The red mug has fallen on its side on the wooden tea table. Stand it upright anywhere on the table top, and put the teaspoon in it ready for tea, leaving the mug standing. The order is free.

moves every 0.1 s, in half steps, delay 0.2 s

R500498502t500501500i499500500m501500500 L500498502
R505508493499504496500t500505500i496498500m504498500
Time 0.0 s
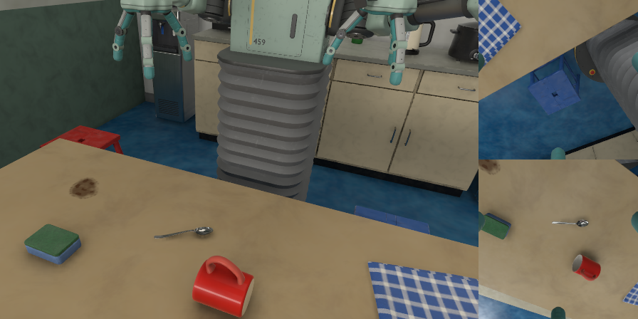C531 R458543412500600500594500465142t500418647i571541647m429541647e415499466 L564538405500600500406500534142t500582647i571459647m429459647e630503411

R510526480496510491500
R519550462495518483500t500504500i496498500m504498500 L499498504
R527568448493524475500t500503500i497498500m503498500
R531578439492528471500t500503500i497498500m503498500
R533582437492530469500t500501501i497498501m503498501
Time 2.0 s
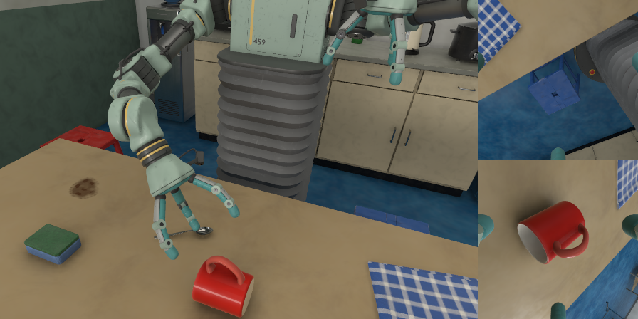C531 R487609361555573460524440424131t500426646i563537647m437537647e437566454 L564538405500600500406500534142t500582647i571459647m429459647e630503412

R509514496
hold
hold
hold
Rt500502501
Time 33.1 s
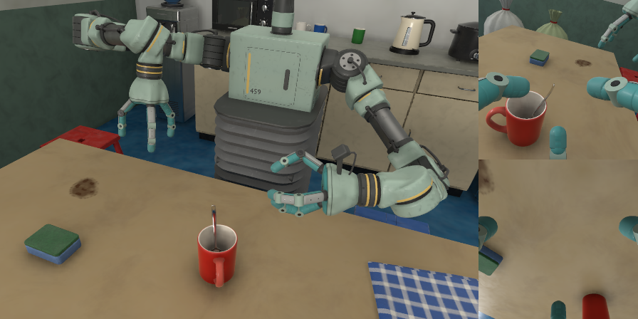C531 R446597433493598484598504482125t500430646i561535647m439535647e398546488 L520590372402514516503434575060t500538639i533481640m467481639e618608414

hold
hold
hold
hold
hold
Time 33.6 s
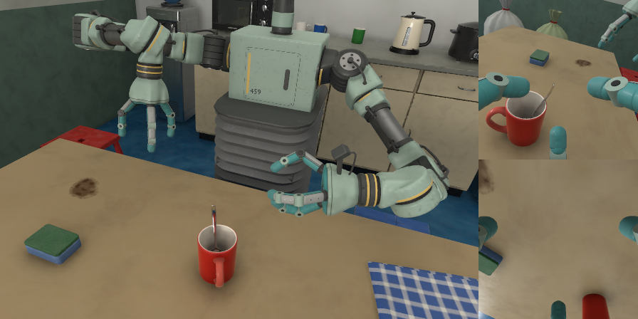C531 R446597433493598484598504482125t500430646i561535647m439535647e398546488 L520590372402514516503434575060t500538639i533481640m467481639e618608414

done
